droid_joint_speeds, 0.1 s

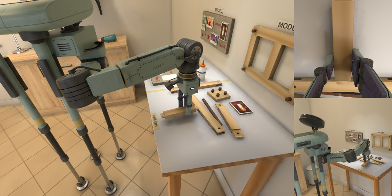R joints 77 102 -81 110 104 -94 14, 654 -163 48, 0 0 -100, -34 94 0, 31. Torso joints 560. Base. Camera 598 -685 478, -16 80 -58, 99 12 -10

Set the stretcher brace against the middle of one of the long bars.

[-0.02, -0.03, -0.04, 0.02, -0.05, 0.03, 0.03, 1.00, 0.000, 0.000, 0.000, 0.00]
